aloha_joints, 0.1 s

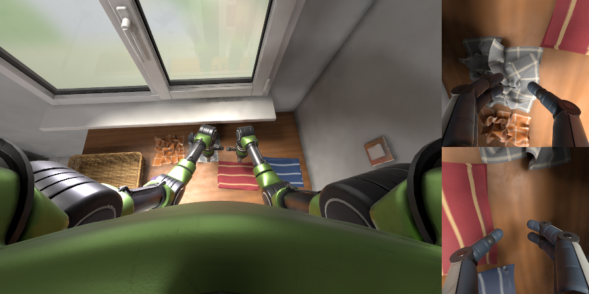R joints -16 2 74 9 -100 15, 427 -110 87, 24 4 -97, 97 -1 24, 40, tips 0 -29 145, 12 28 147, -12 28 147. L joints -23 6 69 8 -100 24, 431 74 87, 23 4 -97, -97 1 -23, 40, tips 0 29 146, 12 -28 147, -12 -27 147. Torso joints 824. Base. Head 0 69. Camera 90 0 1054, 36 0 -93, 0 -100 0
[-0.408, 0.106, 1.200, 0.142, -1.747, 0.414, 0.31, 0.000, 0.029, 0.146, 0.012, -0.028, 0.147, -0.012, -0.027, 0.147, -0.275, 0.034, 1.287, 0.154, -1.747, 0.255, 0.31, 0.000, -0.029, 0.145, 0.012, 0.028, 0.147, -0.012, 0.028, 0.147, 0.824, 0.000, 0.000, 0.000, -0.001, 1.200]

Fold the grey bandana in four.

[-0.410, 0.108, 1.198, 0.142, -1.747, 0.416, 0.32, 0.000, 0.030, 0.146, 0.012, -0.028, 0.147, -0.012, -0.028, 0.147, -0.272, 0.034, 1.287, 0.153, -1.747, 0.252, 0.32, 0.000, -0.029, 0.145, 0.012, 0.028, 0.147, -0.012, 0.028, 0.147, 0.824, -0.004, 0.049, 0.030, -0.001, 1.199]
